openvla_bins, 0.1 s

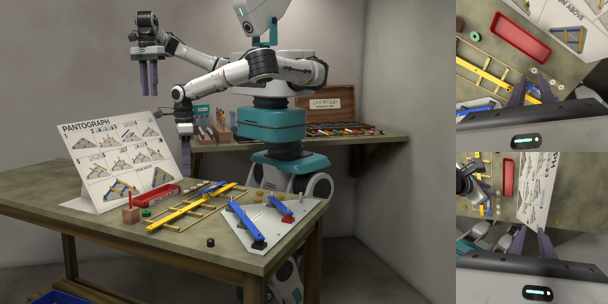R -291 -221 1478, 2 98 21, -85 -9 51, 31. L -139 64 1334, 2 98 21, -18 -21 96, 30. Base. Camera 435, -2 -98 -22

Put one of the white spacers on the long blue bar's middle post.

129 128 128 128 128 128 62 128 128 127 128 128 128 60 128 128 127
